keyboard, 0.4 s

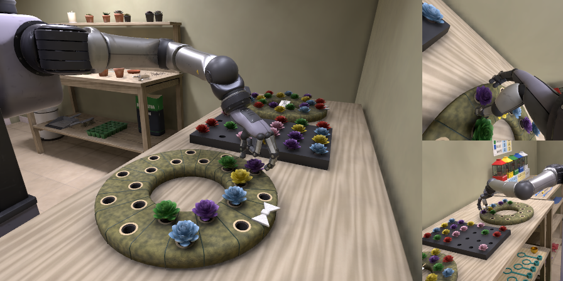R 100 252 495, 0 100 0, 69 0 -72, 57, tips 13 4 105, 20 73 106, 5 73 105, -8 34 52. Base. Camera 1177, 0 39 92, 100 -1 0

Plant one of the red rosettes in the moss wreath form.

> a2 r40 w27 q10 z3 ring 0 0 2
